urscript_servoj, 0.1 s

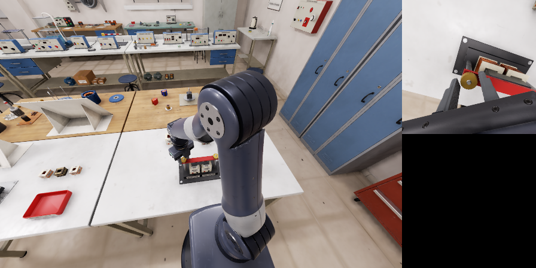R joints -29 27 104 0 50 -6, 390 180 155, 0 0 -100, 58 -82 0, 37. Torso joints 576. Base. Head -8 48. Camera 19 143 750, 66 -9 -74, -14 -99 0
servoj([-0.4984, 0.4691, 1.8067, -0.0022, 0.8642, -0.1129])
rq_move(169)
set_torso([0.576])
set_base([0.000, 0.000, 0.0000])
set_head([-0.1395, 0.8364])

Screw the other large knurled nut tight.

servoj([-0.4976, 0.4705, 1.8065, -0.0022, 0.8628, -0.6285])
set_base([0.000, 0.000, 0.0005])
